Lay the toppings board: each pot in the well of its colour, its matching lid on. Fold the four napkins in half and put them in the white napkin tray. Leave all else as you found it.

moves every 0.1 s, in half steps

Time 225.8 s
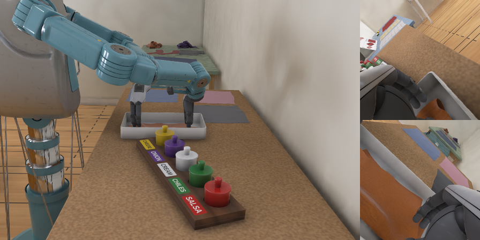C518 R509597548500600500499500600028t515525624i521568626m504569626e456536483 L462597547500600500499500600028t515474624i521431625m504431625e435539635

R500464508 L500464508
R500462510 L500462510
R500464510 L500462510
R500462510 L500464510
R500466510 L500468510
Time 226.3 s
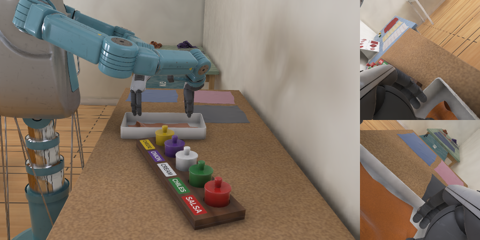C518 R509587550500600500499500600028t515525624i521568626m504569626e458531482 L462587550500600500499500600028t515474624i521431625m504431625e437534639

R500470508 L498472508500500500500
R501478506 L501476506
R499484506 L501482504
R499490504 L501490504
hold
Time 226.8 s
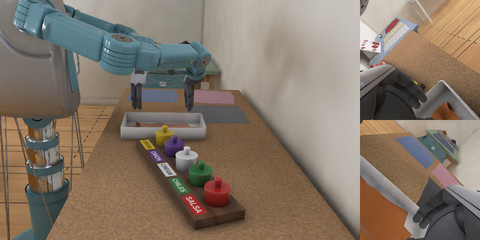C518 R509583552500600500499500600028t515525624i521568626m504569626e458529482 L462583551500600500499500600028t515474624i521431625m504431625e437532641

hold
hold
R497506503 L498506502
R494512509 L497514505
R493520515 L494522509
R490524518 L494526511
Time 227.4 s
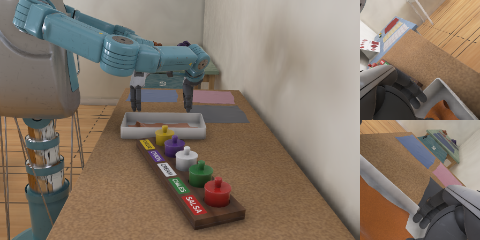C518 R508586554500600500499500600028t515525624i521568626m504569626e458530483 L461586552500600500499500600028t515474624i521431625m504431625e437533642

R487528522 L493528513
R487528524 L491530514
R487530524 L491532514
R487530522 L493532515e493510513
R488532520 L493532513
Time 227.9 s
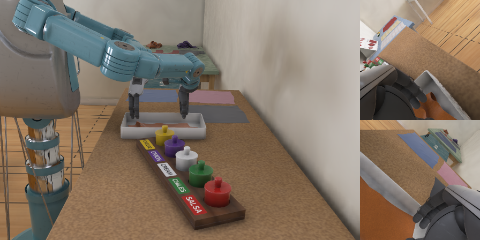C518 R504593560500600500499500600028t515525624i521568626m504569626e458534486 L459594556500600500499500600028t515474624i521431625m504431625e435537645

R489532520 L494532509
R491534514 L495534505
R494536507 L499534504
R500534502 L500532502
R500530500e500506508 L500526500
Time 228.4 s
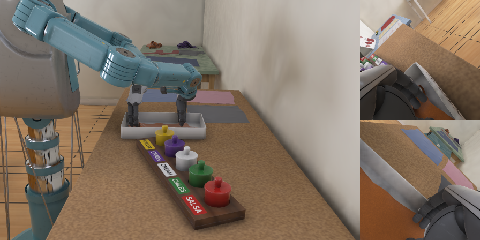C518 R503602562500600500499500600028t515525624i521568626m504569626e457538489 L458602557500600500499500600028t515474624i521431625m504431625e432541646

R500522500 L500520500
R500512500 L500514500
R500508500
hold
Lm501500500
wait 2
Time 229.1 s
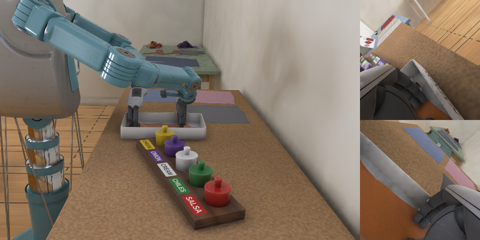C518 R503605563500600501499499600028t515525624i521568626m504568626e457539490 L458605557500600500499500600028t515474624i521431625m505432625e432543645

hold
R503502497t500500501m500500499
R505502495 L503500503
R510502492 L507502506
R513504488t499499500 L508502508
R515504487m500500501 L508502508
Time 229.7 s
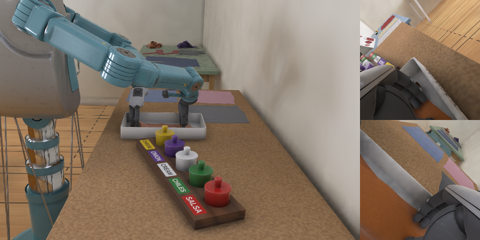C518 R505605561500600500499500600026t516527624i521568626m504568625e458539490 L460605559500600500499500600027t515474624i521431625m505432625e432543645

R513504486 L508500508t500501500m499500500
R513502486t498497500 L508500508m499500501
R513502488 L507502508
R510502492 L505502505
R508502493
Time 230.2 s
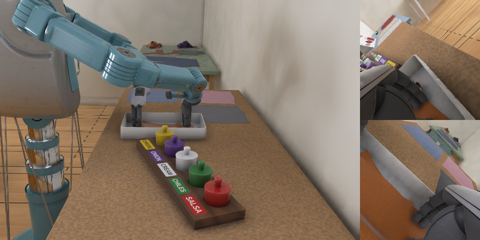C518 R508605559500600500499500600028t515525624i521568626m504568625e458539491 L461605560500600500499500600028t515475624i521431625m504432626e432543646

L502502502
hold
Ri500500499
L502502500
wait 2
R500496500i500500501 L500494502
R500490502 L499486504
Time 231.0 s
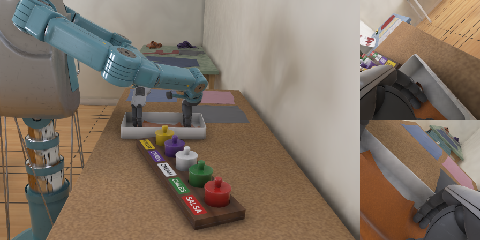C518 R508604558500600500499500600028t515525624i521568625m504568626e458538491 L461604561500600500499500600028t515475624i521431625m504432626e432542647

R499480504 L501474504m501500499
R499474504t501501500 L501468504
R501470504 L499464506
R501468504 L499460506
R501468504 L501458506e507474514
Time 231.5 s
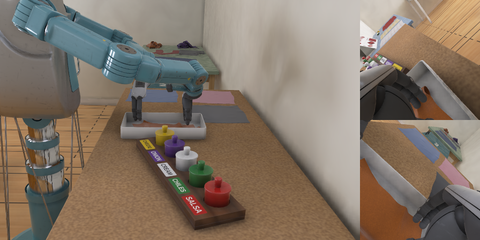C518 R508598559500600500499500600028t515525624i521568626m504568626e459536490 L461596562500600500499500600028t515475624i521431625m505432625e433538650

R499470504 L501460506e508474512
R499472504 L499466506e506478511
R499476504 L499470506
R499482504 L499478504
R500488502 L502486502
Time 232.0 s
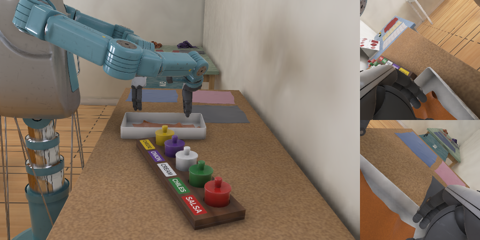C518 R508591560500600500499500600028t515525624i521568626m504568626e459533489 L461587563500600500499500600028t515475624i521431625m505432625e434533652

R502494500 L500492500
hold
L500500500
hold
hold
Rt510493500
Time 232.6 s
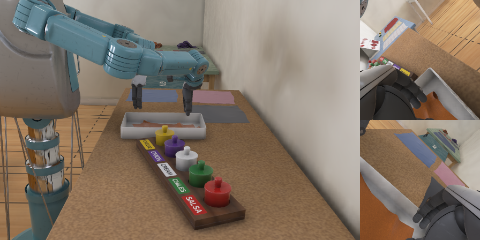C518 R508590560500600500499500600028t515525624i521568626m504568626e460533489 L461586564500600500499500600028t515475624i521431625m505432625e434533652

hold
Rt509494500
Rt508498500
Rt508499500
Rt508500500
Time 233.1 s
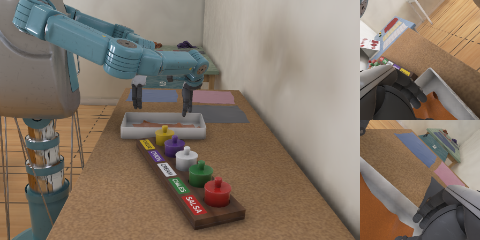C518 R508590560500600500499500600035t531518624i521568626m504568626e460533489 L461586564500600500499500600028t515475624i521431625m505432625e434533652

Rt507500499
Rt506500499
Rt506500499
Rt506499499
Rt506500499
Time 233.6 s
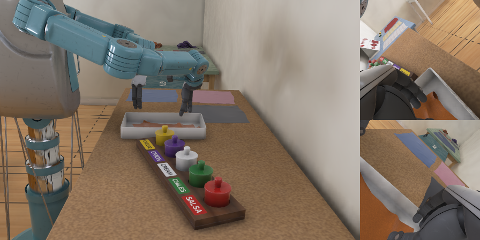C518 R508590560500600500499500600035t541518623i521568626m504568626e460533489 L461586564500600500499500600028t515475624i521431625m505432625e434533652

Rt506500499
Rt506500499
R500502500t506500498
R500508502t506500498
R499514504t506500498
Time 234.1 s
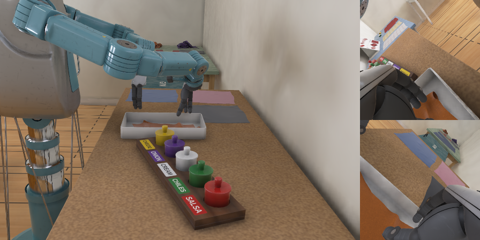C518 R508591560500600500499500600035t550518621i521568626m504568626e460533489 L461586564500600500499500600028t515475624i521431625m505432625e434533652

R499520504t506500498
R499524506t506500498
R499528506t505500498
R501526506t505501498
R501522506t505501498
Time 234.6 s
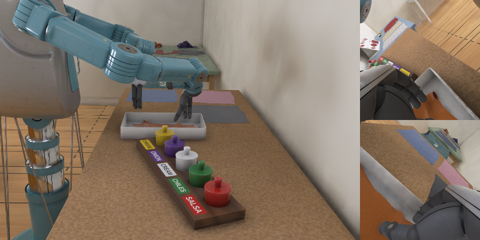C518 R508598562500600500499500600035t559518618i521568626m504568626e459536491 L461586564500600500499500600028t515475624i521431625m505432625e434533652

R499518504t505501498
R500514502t505501498
R500508502t505500498
Rt505500497
Rt505501497
